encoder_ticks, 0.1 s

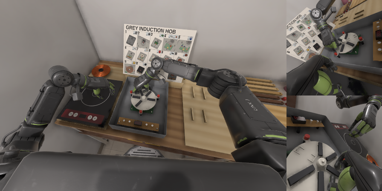R joints 77 16 -91 72 113 -62 -64, 472 38 41, 1 0 -100, -34 94 0, 13, tips 18 27 107, 18 65 108, 6 44 65, -10 42 57, -22 41 52. L joints 18 47 -7 125 71 -85 -16, 399 224 108, 3 -1 -100, -59 81 -3, 37, tips 15 -21 124, 23 -73 125, 7 -72 125, -10 -40 66, -22 -39 60. Torso joints 441. Base. Head 3 55. Camera 95 5 549, 57 3 -82, 5 -100 0
2930,2232,1012,2870,3330,1348,1317,13,18,27,107,18,65,108,6,44,65,-10,42,57,-22,41,52,2255,2587,1964,3467,2859,1076,1871,37,15,-21,124,23,-73,125,7,-72,125,-10,-40,66,-22,-39,60,441,0,0,2048,2080,2672

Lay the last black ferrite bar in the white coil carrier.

2929,2232,1012,2870,3330,1348,1316,12,18,28,107,18,67,108,6,43,72,-10,40,63,-22,40,55,2255,2587,1963,3467,2859,1075,1871,37,15,-21,124,23,-73,125,7,-72,125,-10,-40,66,-21,-39,60,441,0,0,2048,2080,2672
